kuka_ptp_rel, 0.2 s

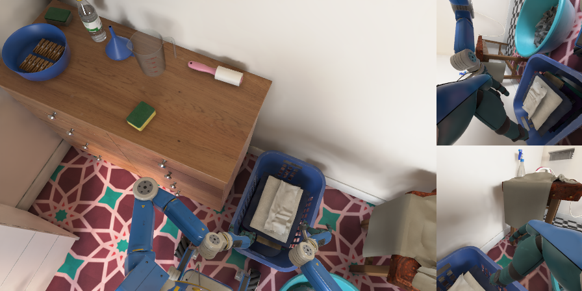R joints 40 79 -49 130 27 -87 149, 563 -320 499, 61 20 -77, 30 -95 -1, 55, tips 15 -1 125, 16 94 125, 6 44 75. L joints 67 44 -68 143 34 -74 15, 406 -39 518, 61 5 -79, -8 100 0, 55, tips 15 1 125, 15 -94 125, 7 -44 74. Torso joints 122. Base. Camera 244 28 1791, 34 13 -93, 41 -91 2

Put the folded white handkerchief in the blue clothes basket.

END
